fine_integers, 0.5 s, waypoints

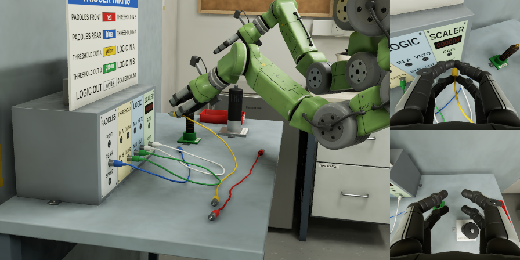R 494 -470 1165, 79 0 -62, 0 -100 0, 26, tips 18 -21 147, 18 21 147, -18 21 147, -18 -21 146. L 549 -100 1042, 72 -34 -60, -42 -91 0, 0, tips 18 4 146, 18 -6 146, -18 -8 146, -18 10 146. Base. Camera 238 1187 1300, 20 -95 -23, -98 -21 3
49401,-46959,116476,-28238,-46,-13708,2556,1842,-2086,14658,1842,2070,14674,-1842,2093,14669,-1842,-2098,14646,54919,-9975,104198,25819,-5695,12928,0,1842,371,14580,1842,-589,14578,-1842,-803,14622,-1842,996,14643,0,0,0

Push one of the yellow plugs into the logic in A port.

49346,-46921,116471,-28243,-44,-13712,2558,1842,-2087,14653,1842,2078,14670,-1842,2101,14664,-1842,-2107,14641,57389,-1253,102444,27766,-1024,13885,0,1842,-2148,12860,1842,3012,11971,-1842,2898,12020,-1842,-2805,12042,16,12,1
